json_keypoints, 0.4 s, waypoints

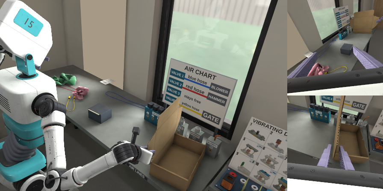R 267 -637 984, 81 12 -57, 15 -99 0, 28. L 313 307 1133, 59 -74 -31, -79 -61 -4, 128. Base. Camera -375 -1051 1669, 71 52 -47, 62 -78 8
{"right": {"points": [170.3, -651.3, 1053.2, 263.9, -613.1, 984.3, 271.0, -660.6, 984.3]}, "left": {"points": [241.6, 396.2, 1169.8, 254.1, 261.7, 1129.5, 371.1, 352.1, 1135.7]}, "base": [0.0, 0.0, 0.000]}

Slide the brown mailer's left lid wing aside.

{"right": {"points": [176.6, -650.6, 1047.9, 272.3, -626.6, 978.9, 275.3, -646.4, 979.0]}, "left": {"points": [241.5, 396.3, 1169.7, 254.1, 261.8, 1129.5, 371.0, 352.2, 1135.7]}}
